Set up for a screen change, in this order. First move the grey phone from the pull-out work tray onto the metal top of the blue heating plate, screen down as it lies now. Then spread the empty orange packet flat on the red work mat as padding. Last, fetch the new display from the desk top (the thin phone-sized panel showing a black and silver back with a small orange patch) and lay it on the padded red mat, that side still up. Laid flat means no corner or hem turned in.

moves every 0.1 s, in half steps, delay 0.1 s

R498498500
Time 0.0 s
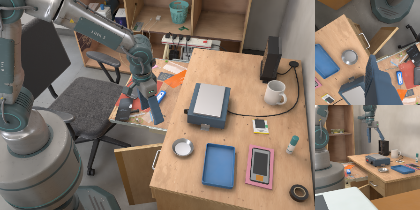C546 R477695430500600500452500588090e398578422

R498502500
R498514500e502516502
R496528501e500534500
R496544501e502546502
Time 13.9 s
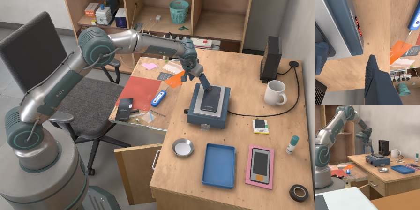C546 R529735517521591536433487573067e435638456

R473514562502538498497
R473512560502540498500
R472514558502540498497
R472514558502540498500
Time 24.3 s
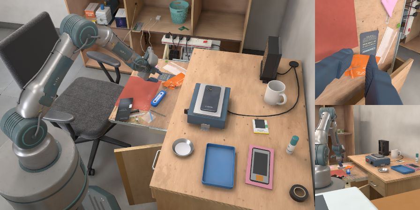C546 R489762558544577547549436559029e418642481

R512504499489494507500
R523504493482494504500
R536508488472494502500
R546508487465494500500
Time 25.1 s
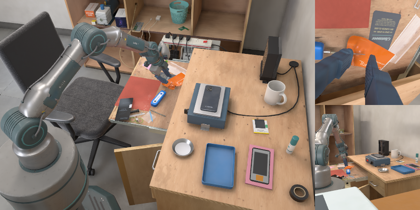C546 R503767556539591516545466583029e424656487

R539506491464504488500
R535510490468506487500
R527518492476506487500
R517526494486504491500
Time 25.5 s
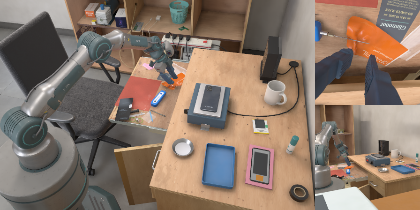C546 R511770554546588494546482587029e425670493

R507532496
R502532498497500497500
R499526496500500498500
R498516498
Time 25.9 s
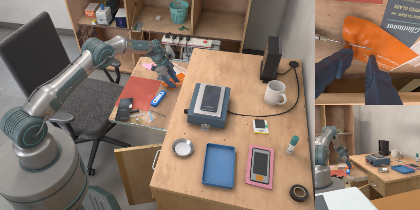C546 R512776554548587491546484587029e426677495

R500512498
R500506498
hold
hold
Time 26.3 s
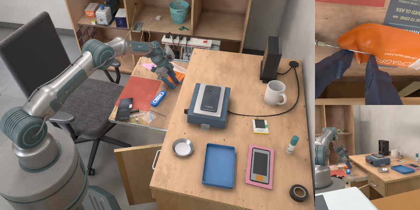C546 R512777554548587490546484587028e426678495

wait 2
R500506498505500497493
R500506498509500496491
R500506498511500493500
R499504496511500493500
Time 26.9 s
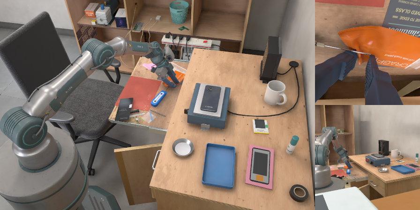C546 R512778554550586494546480586019e426675495

R497504497507500496500
hold
hold
hold
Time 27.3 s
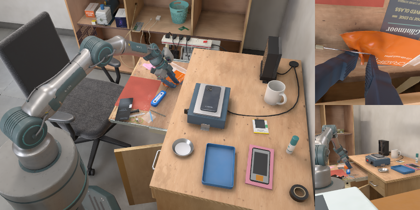C546 R512778554552585497546475586019e425673494

hold
R499504496495500503509
R499504496489500507515
R500504498487500507500
R500504498489500507516
R497510495491500506500
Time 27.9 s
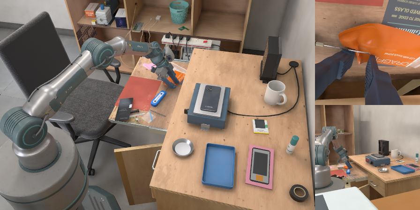C546 R512777555549587491546483587036e426679496

R497508495495500503500
R497506495497500503500
hold
hold
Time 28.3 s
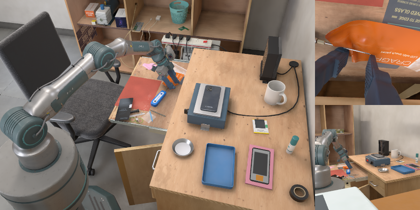C546 R512778554546588487547489588037e426682496

hold
hold
R499506496500500500504
R499506496498500500500
R499506496498500500508
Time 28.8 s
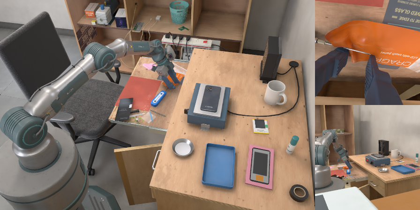C546 R512778554546588486547490588040e426683496

hold
R499506494500500500500
hold
hold
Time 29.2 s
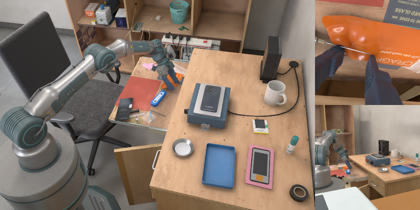C546 R512778554546588485547491588044e426684497

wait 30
R499502496
R499496496
R499482496
R499468496
R495458495505502503500
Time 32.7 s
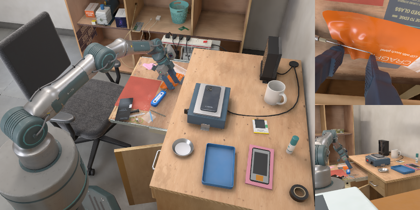C546 R512775554546588485547490588045e426681496

R488460494506506507497
R482470494510514510500
R476486495514518515495
R472496492517522519500
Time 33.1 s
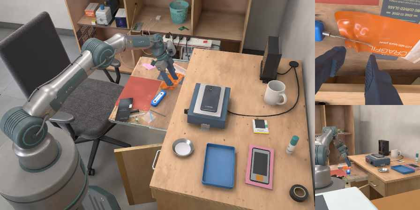C546 R509769554538592488555488583040e426675494

R468502493519524520500
R468502493521524520500
R467502491521524522497
R468500493519524522500
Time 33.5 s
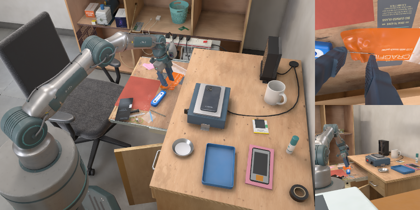C546 R502770552523597496570486570037e428670491

R468500493519524522500
R470502495519522520500
R472500494519520518500
R478500495513516513500
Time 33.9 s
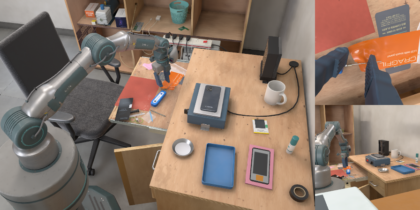C546 R496771552509599506582489556037e430665487

R487498495509512510500
hold
hold
R498496498
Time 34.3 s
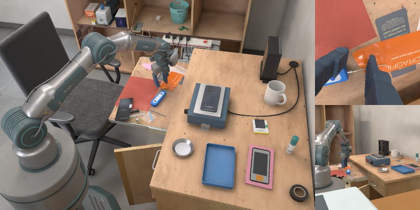C546 R495772551505599510586491551037e430664486

hold
R498498498500500500497
R497504497
R495512497496500499500
R495520497494500499500
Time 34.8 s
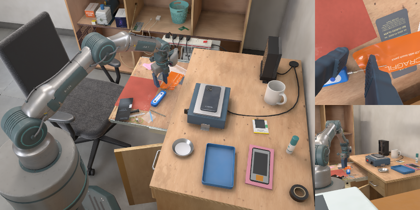C546 R494773551505599508586491551037e430665486

R494526499494500499500
R495524497
R498520498
R500512498500500498500
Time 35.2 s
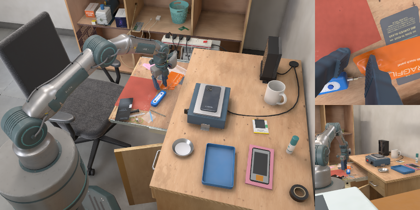C546 R493779552505600505586492551034e430669488

R498506498
R498502498
hold
hold
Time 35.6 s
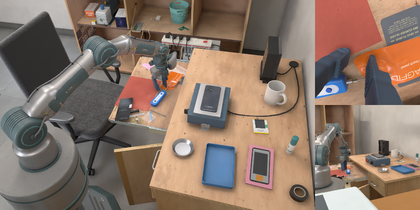C546 R493779552506600505585492551034e430670489

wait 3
R497500497502500498491
R497500497503500495486
R499500496506500492500
R499500496508500490489
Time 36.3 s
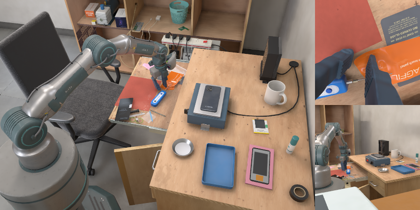C546 R493779552510599507585488551020e430667488

R499502496508500488500
R498500498508500488500
hold
hold
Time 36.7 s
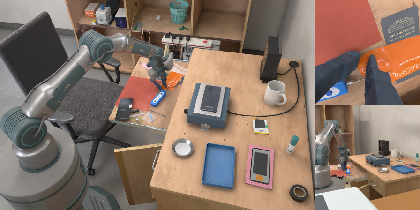C546 R493779552517598512584479550017e428663487

hold
R499500496506500490492
R499500496511500483489
R497500497514500478500
R499500496513500476495
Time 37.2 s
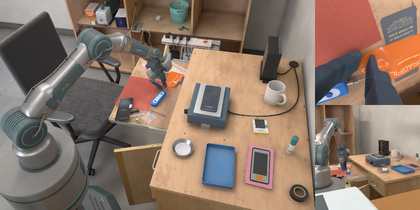C546 R494779552525596516582471549002e426658487

R499500496513500476500
R500498498514500478500
R498498498
R498498498503500495500
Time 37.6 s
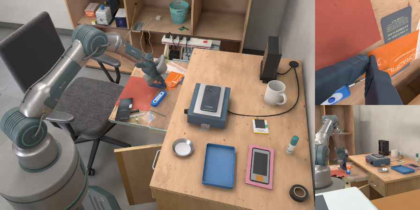C546 R494779552539589525576454546000e423654486

hold
hold
hold
R494498499500496500500
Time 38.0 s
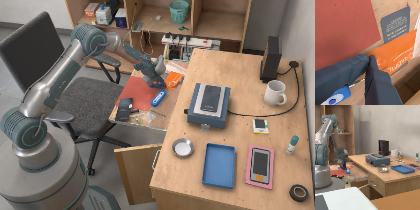C546 R494779552540588525576453545000e423654486

R488496501500492500500
R482492502500486500500
R476488503498480502500
R470486505498476500500
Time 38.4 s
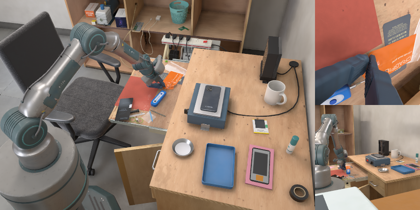C546 R490778552537589528571454553000e422652486

R466486506500476500500
R462486505502478498500
R464486502503478497500
R471490500503484497500
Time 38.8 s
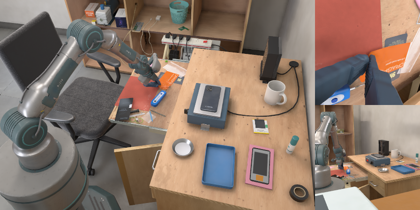C546 R483776554533588534561452564000e420648484

R484492500502490500500
R490496500500494500500
R496496499
hold
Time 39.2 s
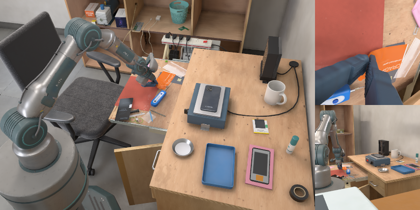C546 R481775554532587537557451566000e419646484

hold
R491494498502500500500
R481492496503498497500
R466486494507496494500
R453484492508494492500
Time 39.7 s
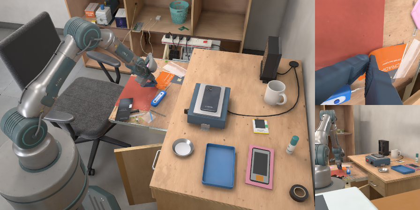C546 R479775554533586538556450566000e418644483

R444482490510494491500
R442484489510494491500
R446490480511496493500
R453498472509496494500
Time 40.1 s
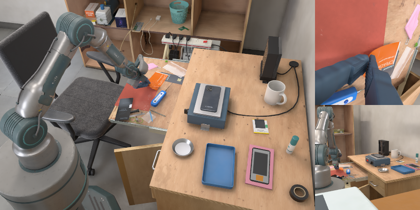C546 R468772551536581546550441564000e412638482

R459506462507498496500
R463512455505500497500
R469514454503500497500
R471514455502500498500
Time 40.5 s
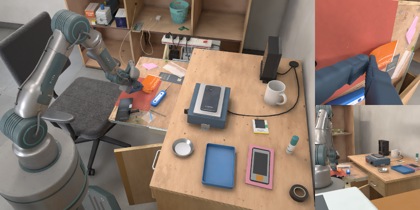C546 R459774543539577550547437561000e411636481

R477514462
R481512470502500500500
R484510477
R487508480
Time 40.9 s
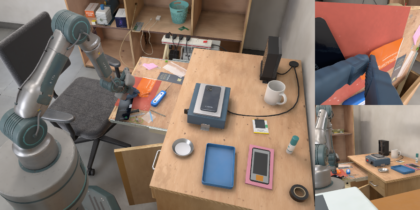C546 R455777537539576551547435560000e412637482

R491506486
R494504491
hold
R497498497
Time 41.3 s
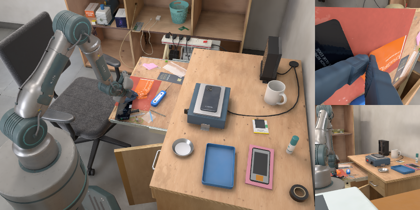C546 R453778534539576551547436561000e412638482

hold
hold
hold
hold
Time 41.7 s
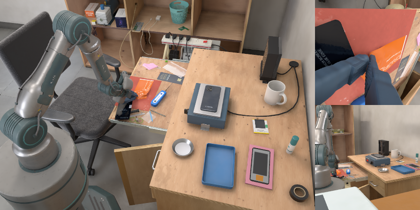C546 R453778534539577551547436561000e412637482

hold
R500492500500500500514
R502486500500500500516
R502480500
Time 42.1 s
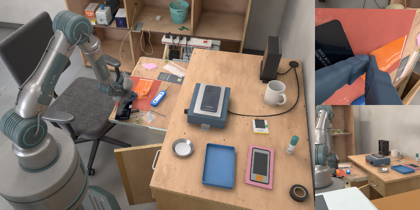C546 R453778534539577551547436561001e412637481

R500478498500500500517
R497480497
R498482498
R500478498497500503500
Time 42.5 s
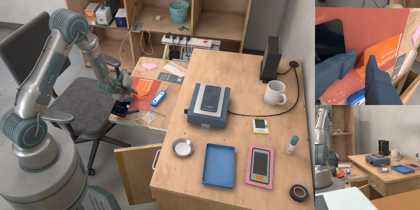C546 R453774534539577551547436561022e410633479

R499478496493500506503
R499472494486500511500
R496472493479500517503
R501474496474502520500
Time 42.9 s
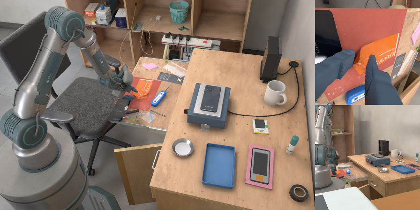C546 R453769534534582545550443565028e407628475

R507486496470502521500
R511498502470502523500
R515502503472502523500
R515504503473498516500
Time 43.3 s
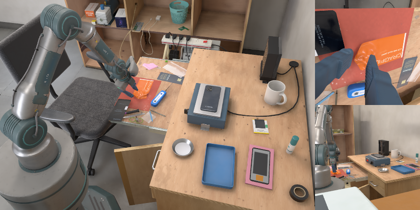C546 R455768534521594526558466574028e408629476

R517502502475494508503
R519500504478488495500
R524498505482484484500
R526498504484480477500
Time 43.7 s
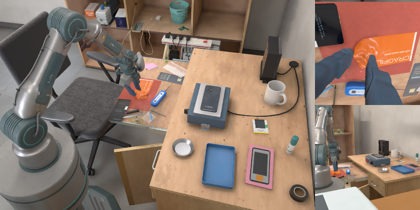C546 R459768535518598511554481582031e409633480

R528498506485478473500
R526498506484478473500
R525496509484478473500
R525494509486480474500
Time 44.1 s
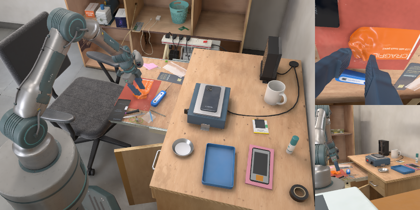C546 R465769537534594503538483591031e407636484

R522496507488480476500
R517496504492484481500
R511496504495490487500
hold
